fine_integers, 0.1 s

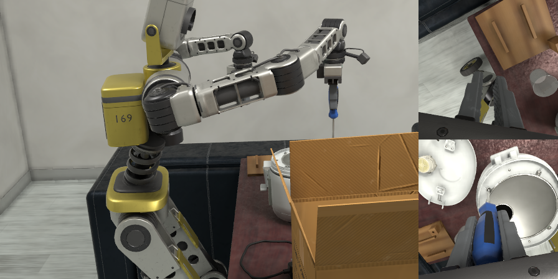R 513 22 322, 1 3 -100, -24 -97 -3, 24. L 290 390 243, -1 0 -100, 69 -73 0, 15. Base. Camera 128 -1618 817, 1 94 -33, 100 -4 -7
51281,2170,32158,-30919,3840,-90,2393,28989,39014,24320,-29171,-11624,95,1451,0,0,0

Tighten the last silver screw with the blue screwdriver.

51234,2207,31459,-29198,11056,-117,0,29031,39051,24291,-29170,-11627,111,1451,-2,4,0
